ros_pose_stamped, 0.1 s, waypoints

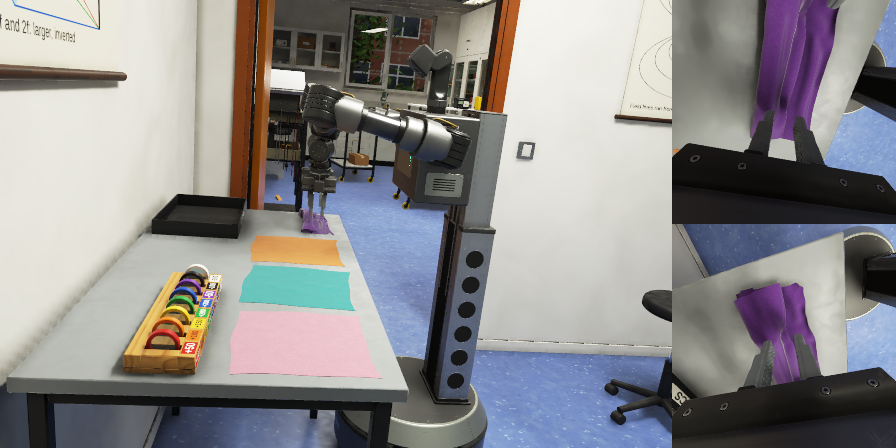R 416 -98 62, 1 6 -100, -100 4 0, 28. L 417 31 59, 0 -4 -100, -100 5 0, 27. Base. Camera 546 1766 464, -11 -96 -25, -99 9 9
right_pose: {position: {x: 0.4155, y: -0.0984, z: 0.0621}, orientation: {x: -0.691, y: 0.722, z: 0.019, w: 0.022}}
right_gripper: {position: 0.0276}
left_pose: {position: {x: 0.4175, y: 0.0314, z: 0.0590}, orientation: {x: 0.690, y: -0.723, z: 0.015, w: 0.015}}
left_gripper: {position: 0.0265}
base: {forward: 0.0000, left: 0.0000, turn_left: 0.000}

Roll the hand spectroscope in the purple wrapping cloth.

right_pose: {position: {x: 0.3972, y: -0.1089, z: 0.0553}, orientation: {x: -0.691, y: 0.723, z: 0.003, w: 0.004}}
right_gripper: {position: 0.0215}
left_pose: {position: {x: 0.3986, y: 0.0456, z: 0.0506}, orientation: {x: 0.690, y: -0.723, z: 0.002, w: -0.001}}
left_gripper: {position: 0.0199}
base: {forward: -0.0003, left: 0.0000, turn_left: 0.000}
